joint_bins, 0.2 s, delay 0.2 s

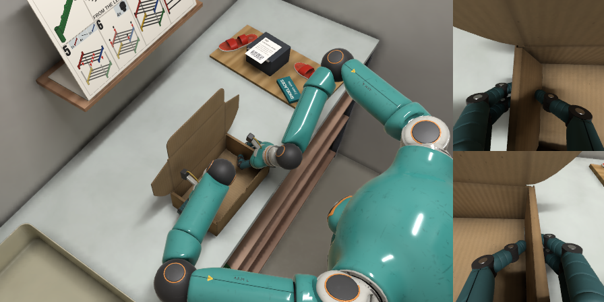R joints 103 52 -95 126 -147 90 16, 520 -123 27, 70 -14 -70, -6 -99 14, 6, tips 0 -11 143, 12 13 146, -12 11 146. L joints 100 52 -76 109 -117 89 -13, 539 126 42, 35 15 -92, -3 -98 -17, 22, tips 0 18 143, 12 -21 145, -12 -20 145. Torso joints 408. Base. Camera 121 565 1195, 32 -47 -82, -83 -56 0

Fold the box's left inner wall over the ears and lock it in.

128 128 128 128 128 128 128 0 128 128 128 128 128 128 128 128 128 128 128 128 128 128 128 128 66 128 132 129 128 126 128 128 125 128 128 128 128 128
